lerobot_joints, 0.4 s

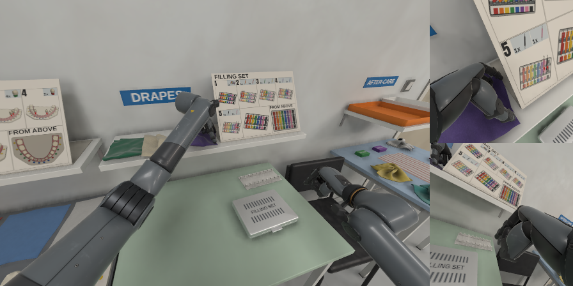R joints -12 49 6 128 31 -37 32, 566 -344 1041, 56 20 -80, 82 -3 57, 0, tips 24 43 81, 23 47 124, 6 44 75, -13 40 67. L joints 72 9 -17 55 30 -78 46, 776 9 1126, -1 -40 -92, -99 -10 6, 56, tips 17 1 123, 28 -98 125, 6 -44 75, -13 -40 67. Torso joints 673. Base. Head 0 30. Camera 140 0 1453, 87 0 -50, 0 -100 0
{"right_j1.pos": -12.1, "right_j2.pos": 48.6, "right_j3.pos": 6.1, "right_j4.pos": 128.2, "right_j5.pos": 31.4, "right_j6.pos": -37.3, "right_j7.pos": 32.2, "right_grip.pos": 0, "right_thumb_x.pos": 23.5, "right_thumb_y.pos": 43.1, "right_thumb_z.pos": 80.8, "right_index_x.pos": 23.5, "right_index_y.pos": 46.8, "right_index_z.pos": 123.6, "right_middle_x.pos": 5.6, "right_middle_y.pos": 44.0, "right_middle_z.pos": 75.2, "right_ring_x.pos": -13.1, "right_ring_y.pos": 40.5, "right_ring_z.pos": 67.2, "left_j1.pos": 72.3, "left_j2.pos": 9.5, "left_j3.pos": -16.9, "left_j4.pos": 55.5, "left_j5.pos": 29.6, "left_j6.pos": -78.5, "left_j7.pos": 45.7, "left_grip.pos": 58, "left_thumb_x.pos": 16.8, "left_thumb_y.pos": 1.2, "left_thumb_z.pos": 123.5, "left_index_x.pos": 28.3, "left_index_y.pos": -98.5, "left_index_z.pos": 124.7, "left_middle_x.pos": 5.6, "left_middle_y.pos": -43.8, "left_middle_z.pos": 75.4, "left_ring_x.pos": -13.1, "left_ring_y.pos": -40.3, "left_ring_z.pos": 66.7, "t1.pos": 672.6, "forward.pos": 0.0, "left.pos": 0.0, "turn_left.pos": 0.0, "pan.pos": 0.1, "tilt.pos": 29.9}

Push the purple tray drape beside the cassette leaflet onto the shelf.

{"right_j1.pos": -12.0, "right_j2.pos": 48.6, "right_j3.pos": 6.1, "right_j4.pos": 128.1, "right_j5.pos": 31.4, "right_j6.pos": -37.3, "right_j7.pos": 32.2, "right_grip.pos": 0, "right_thumb_x.pos": 23.4, "right_thumb_y.pos": 44.0, "right_thumb_z.pos": 80.8, "right_index_x.pos": 23.4, "right_index_y.pos": 47.7, "right_index_z.pos": 123.6, "right_middle_x.pos": 5.6, "right_middle_y.pos": 43.9, "right_middle_z.pos": 75.4, "right_ring_x.pos": -12.9, "right_ring_y.pos": 40.1, "right_ring_z.pos": 67.9, "left_j1.pos": 72.4, "left_j2.pos": 9.3, "left_j3.pos": -17.0, "left_j4.pos": 55.3, "left_j5.pos": 29.4, "left_j6.pos": -78.6, "left_j7.pos": 46.1, "left_grip.pos": 41, "left_thumb_x.pos": 17.2, "left_thumb_y.pos": -11.9, "left_thumb_z.pos": 124.5, "left_index_x.pos": 27.3, "left_index_y.pos": -84.8, "left_index_z.pos": 126.6, "left_middle_x.pos": 5.6, "left_middle_y.pos": -43.8, "left_middle_z.pos": 72.4, "left_ring_x.pos": -13.1, "left_ring_y.pos": -40.3, "left_ring_z.pos": 63.7, "t1.pos": 672.5, "forward.pos": 0.0, "left.pos": 0.0, "turn_left.pos": 0.0, "pan.pos": 0.1, "tilt.pos": 29.9}
